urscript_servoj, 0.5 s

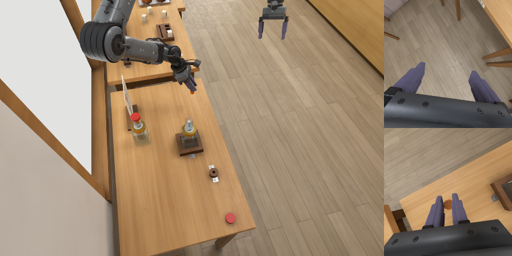R joints 11 71 -96 127 29 -43 -129, 204 -251 154, 43 15 -89, 32 -95 -1, 20. L joints 69 41 -90 109 -53 -21 -130, 467 69 297, 24 -39 -89, -96 6 -28, 94. Torso joints 652. Base. Camera 485 -956 944, -21 51 -83, 92 39 1
servoj([0.1908, 1.2470, -1.6698, 2.2228, 0.5011, -0.7552, -2.2456]) # right
rq_move(202) # right
servoj([1.2102, 0.7116, -1.5763, 1.9003, -0.9264, -0.3611, -2.2660]) # left
rq_move(0) # left
set_torso([0.652])
set_base([0.000, 0.000, 0.0000])

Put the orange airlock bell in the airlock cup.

servoj([0.2341, 1.5185, -1.5536, 2.3669, 0.3558, -0.8922, -1.6898]) # right
rq_move(255) # right
servoj([1.2105, 0.7113, -1.5764, 1.9002, -0.9274, -0.3614, -2.2652]) # left
